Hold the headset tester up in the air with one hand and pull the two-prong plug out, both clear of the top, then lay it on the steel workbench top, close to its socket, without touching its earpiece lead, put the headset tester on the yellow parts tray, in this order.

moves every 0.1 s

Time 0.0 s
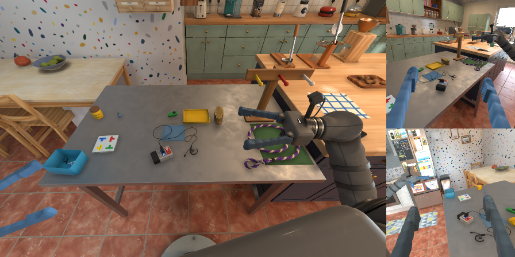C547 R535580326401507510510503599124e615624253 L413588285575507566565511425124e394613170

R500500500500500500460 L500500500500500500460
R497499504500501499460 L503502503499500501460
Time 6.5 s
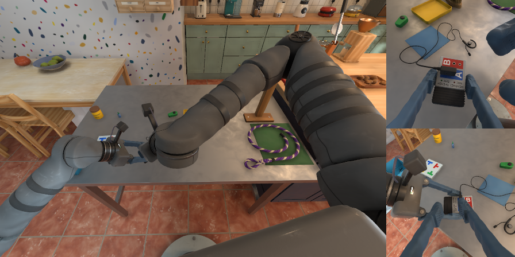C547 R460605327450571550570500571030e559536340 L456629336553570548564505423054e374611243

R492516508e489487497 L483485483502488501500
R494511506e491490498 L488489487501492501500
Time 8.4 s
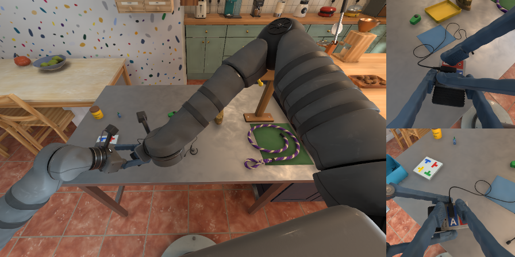C547 R451618334449571549570500572020e546529338 L452625331547569554571507430054e371609236

hold
R500500500500500500480
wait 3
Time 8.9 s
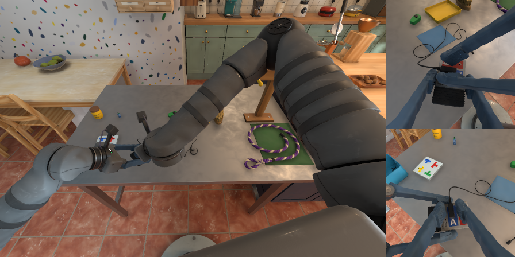C547 R451618334449571549570500572015e546529338 L452625331547569554571507430054e371609236

hold
hold
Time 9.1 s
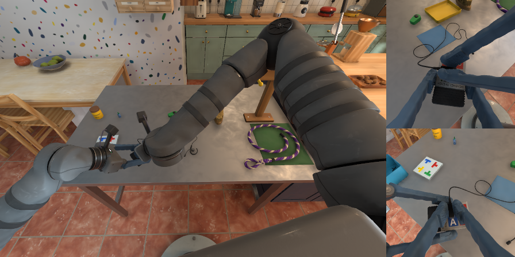C547 R451618334449571549570500572009e547529338 L452625331547569554571507430054e371609236

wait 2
R500498499
R500495499
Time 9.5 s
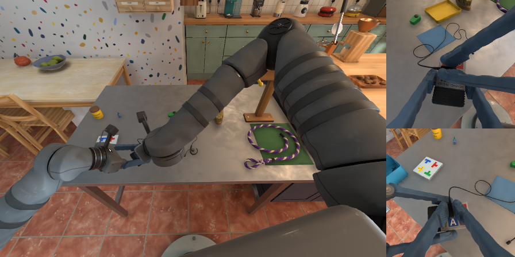C547 R451618334449571549570500572009e546529338 L452625331547569554571507430054e371609236

R500492498501500500500
R500490498
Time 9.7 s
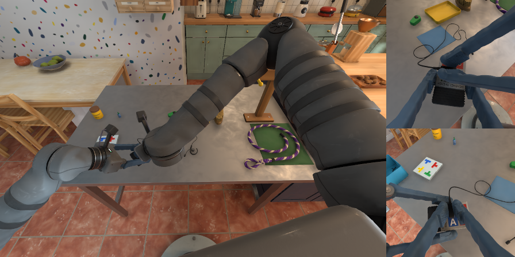C547 R451617334450571550570499572009e546528338 L452624331548569555571507430054e371609236

R500488498
R500486498500500500500
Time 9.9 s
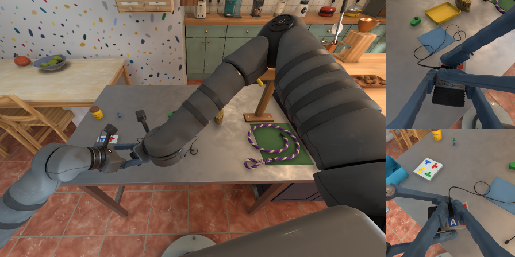C547 R451616334450570550570499571009e546527338 L452624331548568555571507430054e371609236

R501483499
R501483500499500500500
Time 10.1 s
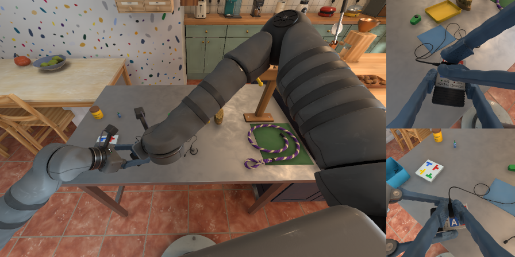C547 R451612333450570550570499572009e547525337 L452625331547569554571507430054e371609236

R501485501
R501488500
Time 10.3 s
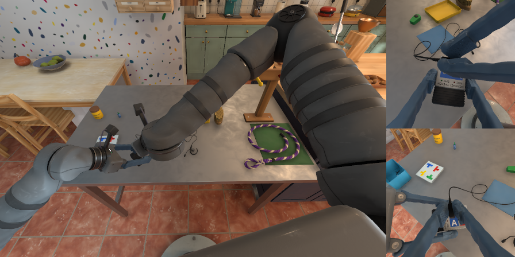C547 R452609333450571550570500571009e549524337 L452625331547569554571507430054e371609236

R500493499
R500497500
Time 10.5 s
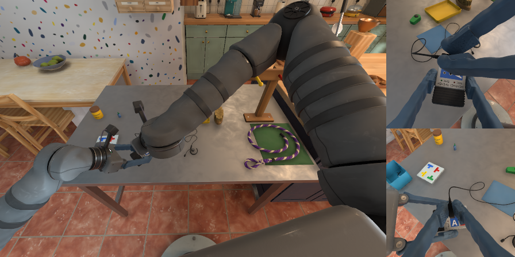C547 R452608333450571549570500572009e550523337 L452625331547569554571507430054e371609236

hold
hold
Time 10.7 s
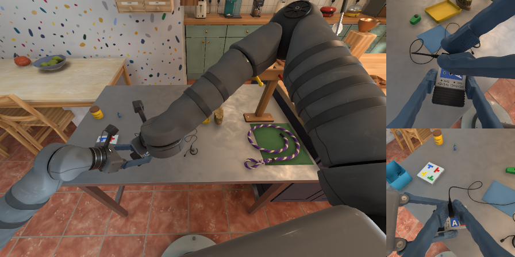C547 R452608333450571549570500572009e550522336 L452625331547569554571507430054e371609236

hold
hold
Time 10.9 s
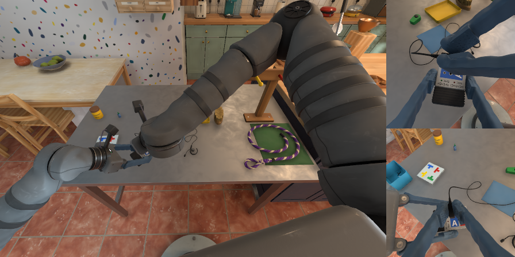C547 R451608333450571549570500572009e550522336 L452625331547569554571507430054e371609236

hold
R505501504498501502500
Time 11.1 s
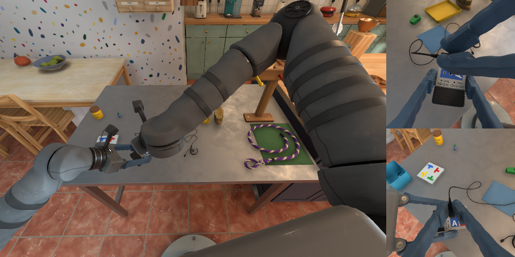C547 R452608333450571549570500572009e550522336 L452625331547569554571507430054e371609236

R510502509496501504500e523506503
R518503517493502506500
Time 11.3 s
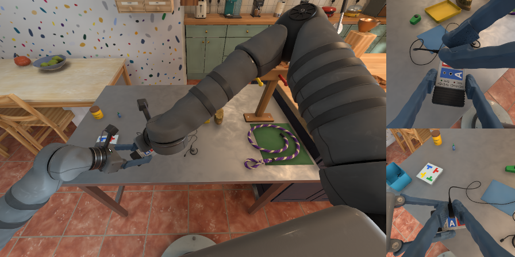C547 R454608335448571548570504571009e553524337 L452625331547569554571507430054e371609236

R524504522490503509500
R529505528487504511500
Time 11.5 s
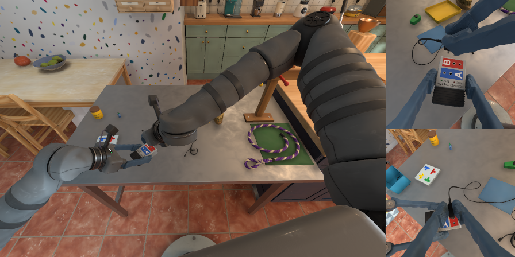C547 R458609340445571544572513569009e562527338 L452625331547569554571507430054e371609236

R532506531486504512500
R530510529485504513500e568532491
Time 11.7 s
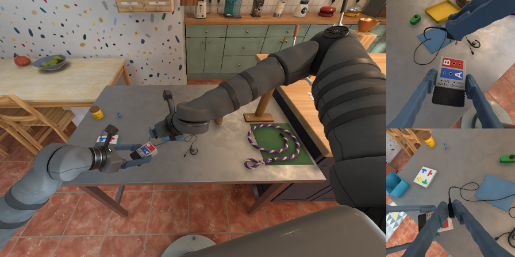C547 R464610345441571539572524565009e575533338 L452625331547569554571507430054e371609236

R526516524485504513500
R518526516485504513500
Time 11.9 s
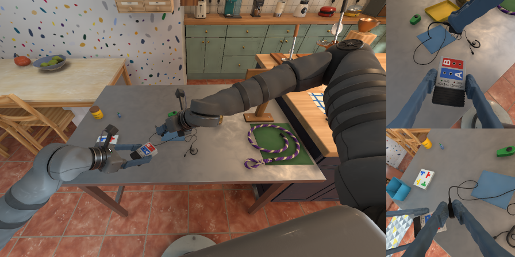C547 R468613349436569534571536560009e586538336 L452625331547569554571507430054e371609236

R510534510485504513500
R504541504485504514500e522550493
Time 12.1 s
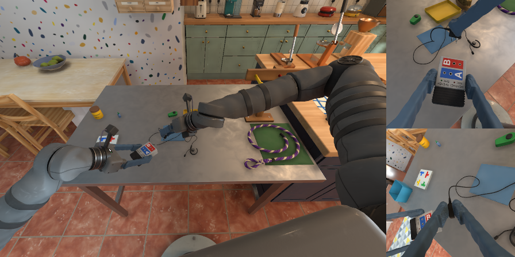C547 R470619351432567529569547554009e592546335 L452625331547569554571507430054e371609236

R502544501485505514500e517551492
R500544499486505513500e515553490
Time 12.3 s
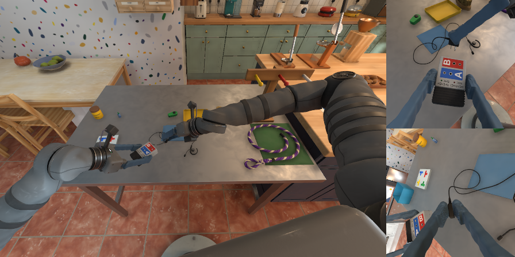C547 R470627351427564525566558547009e596555333 L452625331547569554571507430054e371609236

R500543499487504512500e513557486
R500539499489503510500e511553485
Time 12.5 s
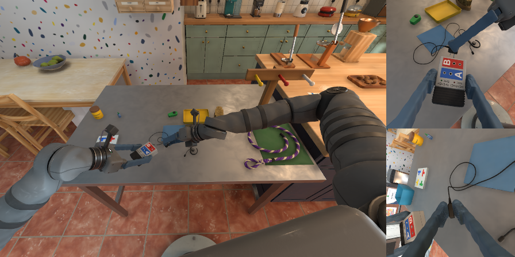C547 R469635351423560521563566540009e598565331 L452625331547569554571507430054e371609236

R501534500492503508500e508545485
R500526500e504533489
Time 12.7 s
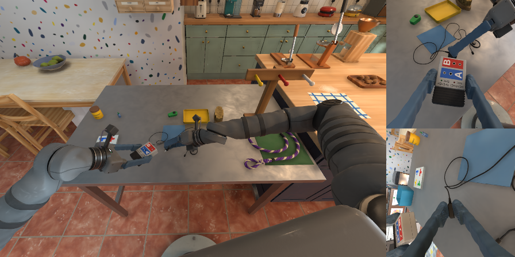C547 R469641351421558520561571536009e599574329 L452625331547569554571507430054e371609236

R500519500498501502500e502523492
R500512500e501515494
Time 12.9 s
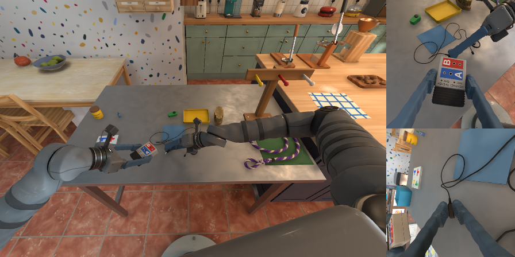C547 R469644351420557520560572535009e600578327 L452625331547569554571507430054e371609236

R500507500500500500510e501510496
R501503500
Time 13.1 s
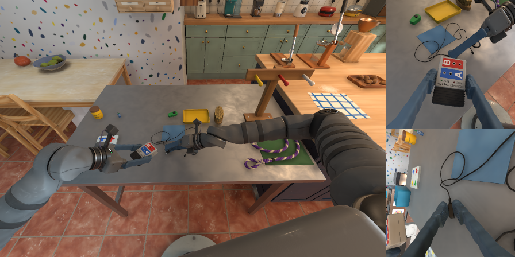C547 R469645351420557520560572535009e600580326 L452625331547569554571507430054e371609236

R501501499
hold
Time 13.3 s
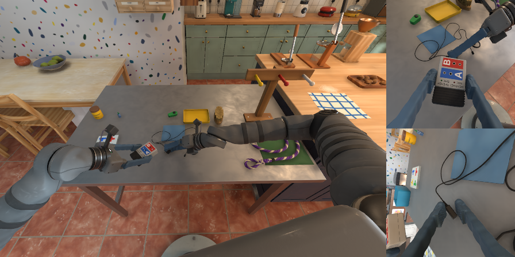C547 R470645351420557520560572535019e600581326 L452625331547569554571507430054e371609236

hold
hold
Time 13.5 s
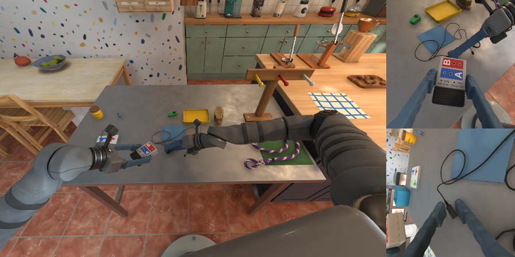C547 R470646351420557520560572535019e600581326 L452625331547569554571507430054e371609236

hold
hold
hold
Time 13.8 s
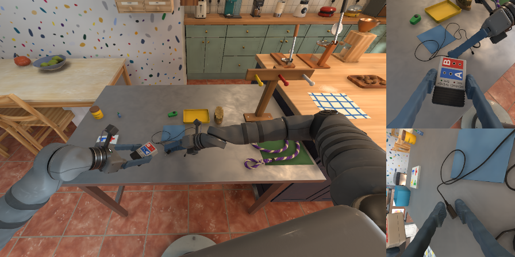C547 R470646351420557520560572535019e600581326 L452625331547569554571507430054e371609236

R505499501
R510498502
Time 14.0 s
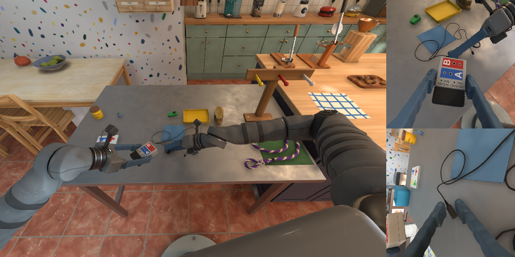C547 R470645351420557520560572535019e600581326 L452625331547569554571507430054e371609236

R514497502
R516494502
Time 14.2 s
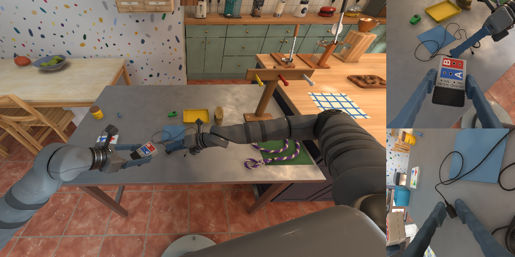C547 R473645351420557520560572535019e602579325 L452625331547569554571507430054e371609236

R519483499
R523470497500500500521
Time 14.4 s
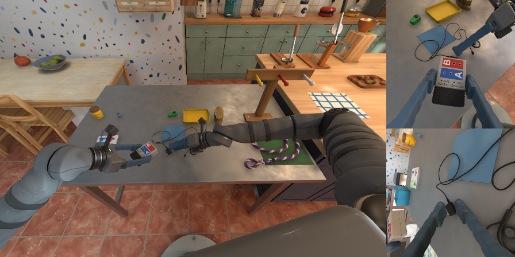C547 R475644351420557520560572535019e605577324 L452625331547569554571507430054e371609236

R528459494502499499500e528462491
R532455494505497498500e531456487 L501500501
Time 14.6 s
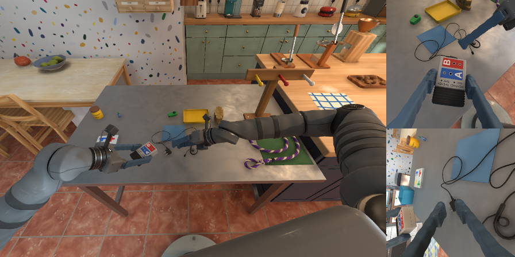C547 R481636350420557520560571536019e610571322 L452625331547569554571507430054e371609236

R533462496510495495500e528459486 L504500506
R531474498515493493500e523468485 L510500514500501500500
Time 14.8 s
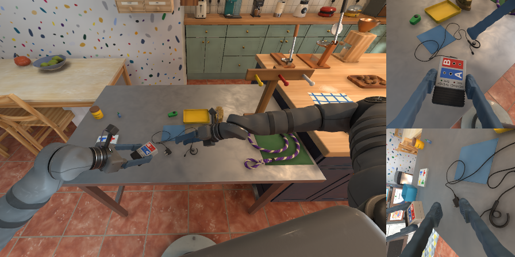C547 R487628350421558522561568541040e616563320 L453625332547569554571507430054e371610237

R527485501518492492500 L517501527500502500500
R525490502519491492500 L524502537499503500500
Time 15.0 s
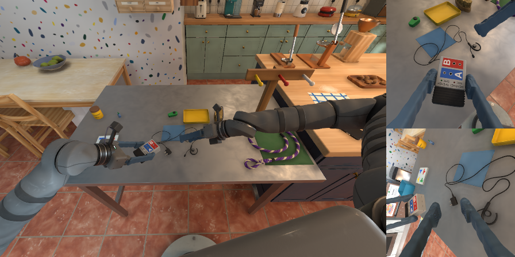C547 R492625350423559524562560551040e620559317 L455625336548569554570507429054e374611242

R524491503519491491500 L529502545499504499500
R524491503519492491500 L532501550499504499500
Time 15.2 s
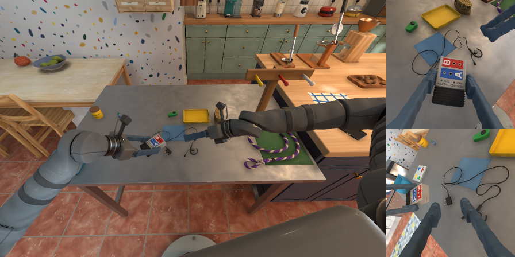C547 R497623350425560527561549562040e623557314 L460626344550570552568506427054e378612251

R524491502518492491500 L534501552499505499500
R524491502518492491500 L535501552500505499500e538499550
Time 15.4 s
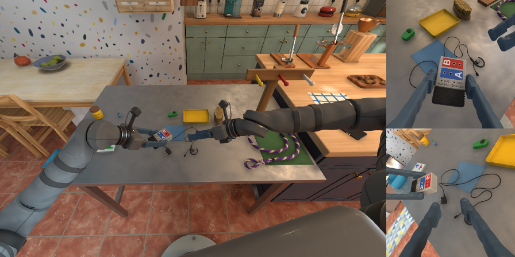C547 R501622351426560531561538570040e626555311 L466626354552570549566504425054e384612261

R524491503519492491500 L535502552500505499500e539497547
R524491502519492492500 L534502552500504499500e540494545
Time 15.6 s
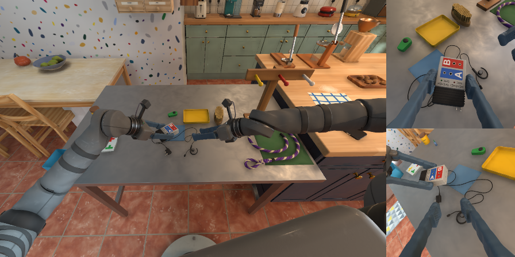C547 R505620351428561534559526577040e629553308 L473626363554570547563503422054e391611270

R523492503518492492500 L534502552500504499500e541489544
R521493502516493493500 L534501552500504499500e543486542
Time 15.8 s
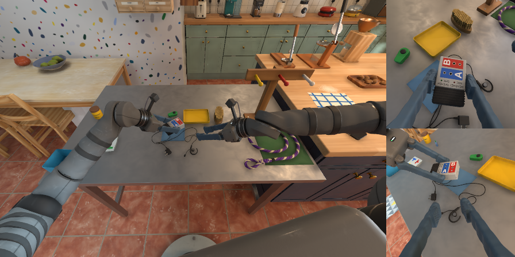C547 R510619351429560538556514582040e632552304 L479627373556570545561503421054e399609278

R515494502512494494500 L534502552499504499500e545483541
R511496501508496496500 L534502553499504499500e548479540
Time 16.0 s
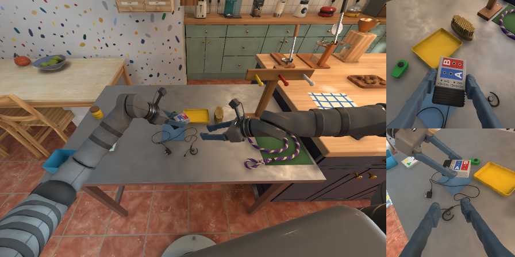C547 R513618352430559540553506584040e634552301 L484627380557570543559502419054e407606286

R506498501504498498500 L534504553500504499500
R503499500502499499500 L533507551500504500500
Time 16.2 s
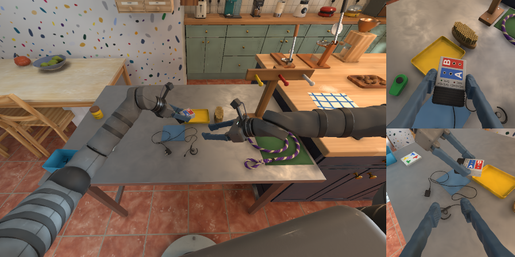C547 R514617352430559541551501586040e635552300 L491628392560570540556500417054e416602293

L529516545
L523523537501501500500
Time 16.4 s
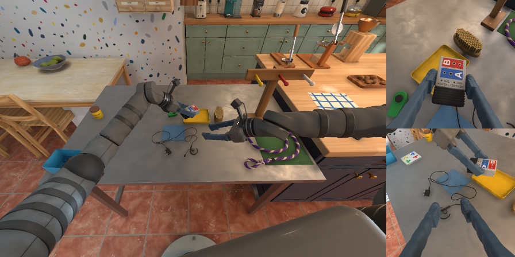C547 R515617352430559541551500586040e635552299 L497630400561570538553500415054e426596299

L515525525
L509521516
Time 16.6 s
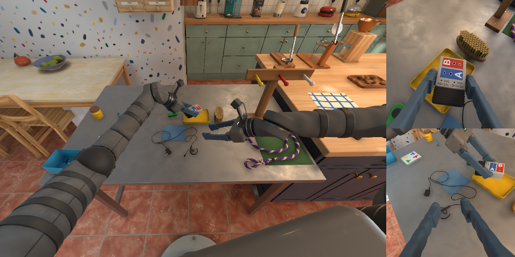C547 R515617352431559541551500586040e635552299 L501634406561569538553500415054e434592302

L504513508
hold
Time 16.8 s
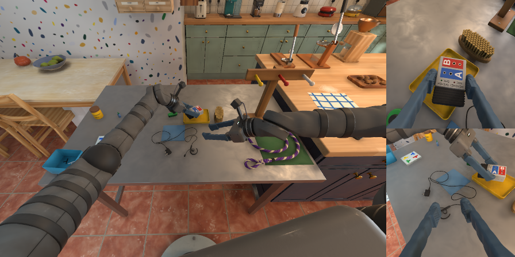C547 R515617352431559541551500586040e635552299 L502637407561569539553500415054e437592303

L500502501
hold
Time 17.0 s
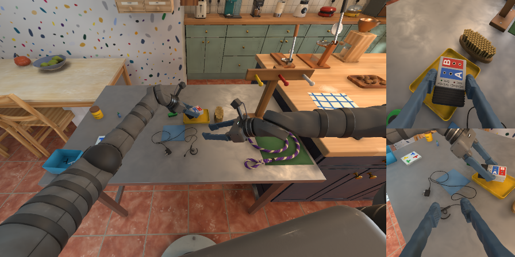C547 R515617352430559541551500586040e635552299 L502638408561569539553501416054e437591303

hold
L501503504
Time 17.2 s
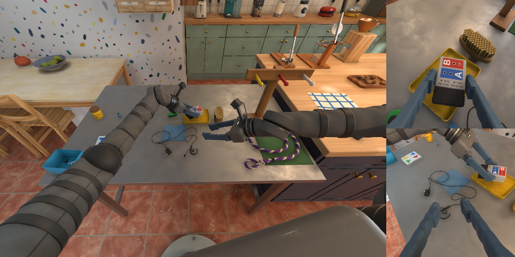C547 R515617352430559541551500586040e635552299 L502638408561569539553501416054e437592303

L502507507499499500500
L502512508499498500500
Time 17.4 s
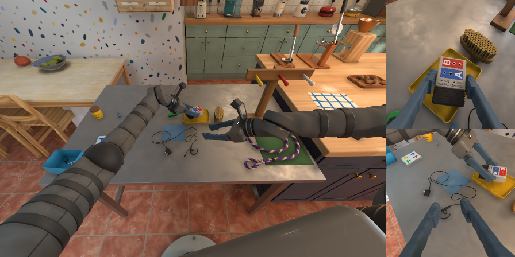C547 R515617352430559541551500586040e635552299 L502639408561569539553500415054e439590304

L501516507
L501516504
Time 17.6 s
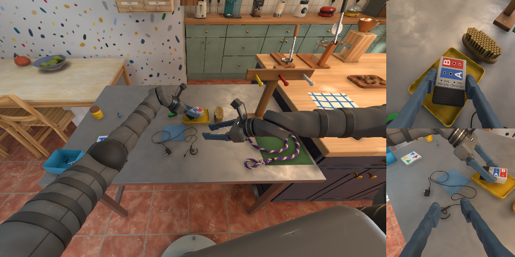C547 R515617352431559541551500586040e635552299 L502642410560570539555500416054e442588304

L501513502
L500509501
